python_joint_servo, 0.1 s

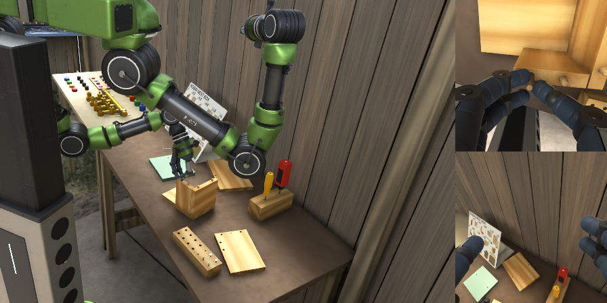R joints 76 53 128 121 -103 104, 374 -486 1573, 94 6 -33, 5 -100 -2, 96, tips 0 -57 145, 12 56 146, -12 56 147. L joints -52 20 89 31 -87 125, 375 -234 1014, 4 2 -100, -35 -93 -3, 1, tips 0 9 146, 12 -9 146, -12 -8 146. Torso joints 759. Base. Camera -684 -748 1781, 83 27 -48, 36 -93 11
right.servo_j([1.329, 0.918, 2.235, 2.116, -1.803, 1.816])
right.gripper.move(0.096)
right.move_thumb(0.000, -0.057, 0.145)
right.move_index(0.012, 0.056, 0.146)
right.move_middle(-0.012, 0.056, 0.147)
left.servo_j([-0.899, 0.351, 1.562, 0.548, -1.519, 2.180])
left.gripper.move(0.001)
left.move_thumb(0.000, 0.009, 0.146)
left.move_index(0.012, -0.009, 0.146)
left.move_middle(-0.012, -0.008, 0.146)
torso.move(0.759)
base.move(0.000, 0.000, 0.000)

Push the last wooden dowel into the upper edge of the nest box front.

right.servo_j([1.329, 0.919, 2.236, 2.116, -1.803, 1.817])
right.gripper.move(0.097)
right.move_thumb(0.000, -0.058, 0.145)
right.move_index(0.012, 0.057, 0.146)
right.move_middle(-0.012, 0.057, 0.146)
left.servo_j([-0.898, 0.349, 1.562, 0.549, -1.519, 2.179])
left.move_index(0.012, -0.011, 0.146)
left.move_middle(-0.012, -0.009, 0.146)
